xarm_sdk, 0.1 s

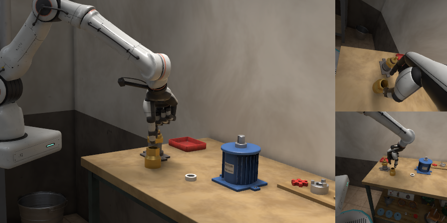R 568 204 113, 1 -1 -100, -36 93 -1, 32, tips 21 29 177, 21 102 178, 9 62 93, -14 59 82, -31 58 75. Base. Camera 1475 -1476 585, -44 87 -20, 89 46 2
arm.set_servo_cartesian([568.4, 203.6, 112.7, -179.5, 0.5, -159.2])
arm.set_gripper_position(198)
arm.move_thumb(20.9, 29.0, 176.6)
arm.move_index(21.3, 102.0, 178.3)
arm.move_middle(8.7, 61.9, 93.1)
arm.move_ring(-14.0, 59.1, 82.1)
arm.move_little(-31.0, 58.0, 74.9)
base.move(0.0, 0.0, 0.0)

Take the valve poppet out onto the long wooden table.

arm.set_servo_cartesian([557.9, 224.0, 149.8, -179.4, 0.5, -166.2])
arm.set_gripper_position(170)
arm.move_thumb(20.9, 34.0, 176.6)
arm.move_index(21.3, 97.0, 178.3)
arm.move_middle(8.8, 61.9, 105.1)
arm.move_ring(-14.0, 57.1, 94.1)
arm.move_little(-30.0, 55.0, 84.9)
base.move(0.1, 0.0, 0.0)
